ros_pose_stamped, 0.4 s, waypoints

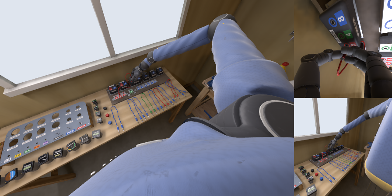R 875 -183 108, 44 44 -79, -87 42 -25, 0, tips 0 -13 159, 15 3 156, -15 15 160. Base. Head -24 57. Camera 123 -35 856, 50 -22 -84, -40 -92 0
pose: {position: {x: 0.8749, y: -0.1826, z: 0.1085}, orientation: {x: -0.535, y: 0.780, z: 0.060, w: 0.321}}
gripper: {position: 0.0000}
thumb: {thumb_x: 0.0000, thumb_y: -0.0131, thumb_z: 0.1588}
index: {index_x: 0.0152, index_y: 0.0033, index_z: 0.1563}
middle: {middle_x: -0.0152, middle_y: 0.0146, middle_z: 0.1602}
base: {forward: 0.0000, left: 0.0000, turn_left: 0.000}
head: {pan: -0.411, tilt: 0.988}

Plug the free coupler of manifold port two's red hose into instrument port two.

pose: {position: {x: 0.8754, y: -0.1826, z: 0.1059}, orientation: {x: -0.535, y: 0.780, z: 0.059, w: 0.320}}
thumb: {thumb_x: 0.0000, thumb_y: 0.0035, thumb_z: 0.1467}
index: {index_x: 0.0152, index_y: -0.0037, index_z: 0.1518}
middle: {middle_x: -0.0152, middle_y: -0.0024, middle_z: 0.1513}
head: {pan: -0.409, tilt: 0.987}
